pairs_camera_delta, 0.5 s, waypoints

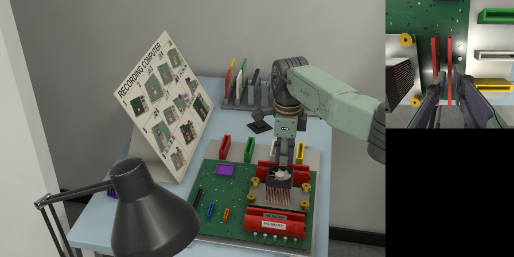R 233 79 1217, 4 84 54, 25 -53 81, 14. Base. Camera 809, -5 -84 -54

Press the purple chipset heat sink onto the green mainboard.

position x=-40 y=-16 z=-17 rotation rx=+0.1 ry=+0.1 rz=+0.3 | base forward=+0 left=+0 turn_left=+0.0
